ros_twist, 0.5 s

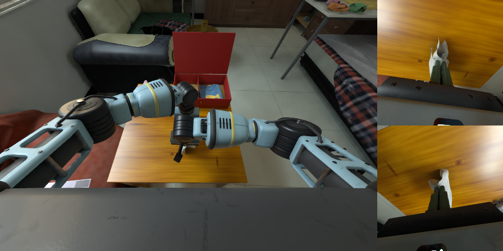R 447 14 670, 19 0 -98, 4 100 0, 2. L 534 9 669, -15 1 -99, -5 -100 0, 3. Base. Head 0 58. Camera 207 0 1216, 53 0 -85, 0 -100 0

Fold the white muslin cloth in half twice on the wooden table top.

right_twist: {linear: {x: 0.000, y: -0.076, z: 0.028}, angular: {x: 0.00, y: 0.00, z: 0.06}}
right_gripper: {position: 0.002}
left_twist: {linear: {x: 0.001, y: -0.071, z: 0.028}, angular: {x: 0.00, y: 0.01, z: 0.06}}
left_gripper: {position: 0.002}
cmd_vel: {linear: {x: 0.000, y: 0.000}, angular: {z: 0.000}}
head: {pan: 0.00, tilt: 0.00}
